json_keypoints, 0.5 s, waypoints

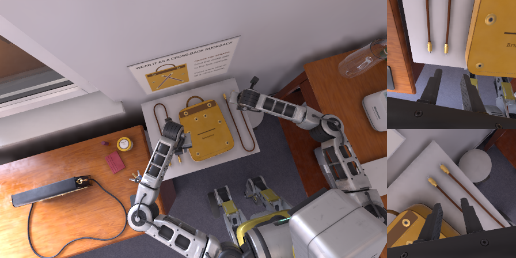R 571 -36 151, 23 -11 -97, -49 -87 -2, 32. L 424 287 175, -27 2 -96, -11 -99 1, 33. Base. Camera 362 244 1065, 15 -4 -99, -28 -96 0
{"right": {"points": [543.2, -22.4, 266.8, 583.8, -13.5, 151.3, 558.3, -58.7, 150.5]}, "left": {"points": [456.5, 283.8, 291.0, 421.6, 260.5, 175.6, 427.4, 312.7, 175.3]}, "base": [0.0, 0.0, 0.000]}

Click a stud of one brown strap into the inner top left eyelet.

{"right": {"points": [539.4, -19.1, 179.4, 605.1, 7.2, 79.1, 604.6, -44.7, 78.6]}, "left": {"points": [501.2, 318.1, 152.9, 430.6, 285.7, 57.8, 426.0, 338.0, 57.8]}}
